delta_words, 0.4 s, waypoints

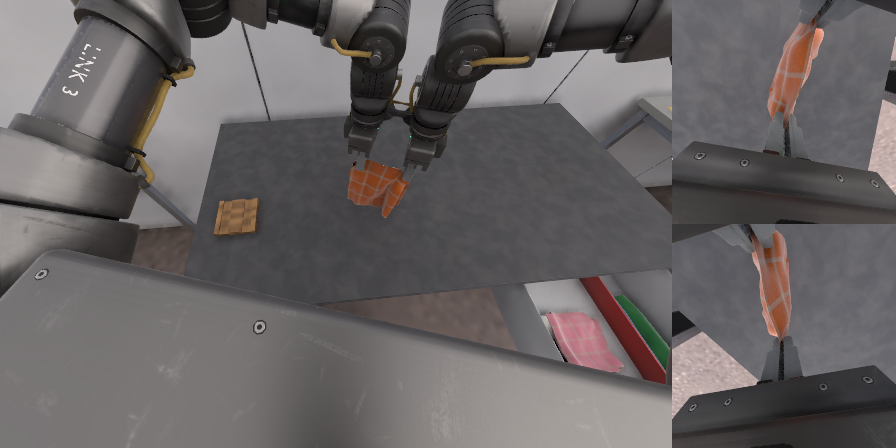R 173 406 371, 0 100 1, 31 0 95, 3. L 63 407 408, 0 100 0, -31 0 -95, 5. Base. Head 12 60. Camera 1403, 0 87 50, 100 0 0

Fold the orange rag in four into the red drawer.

R right 2 near 1 tipaway 0 close 3 L up 1 near 1 tipaway 0 close 3 B500500368
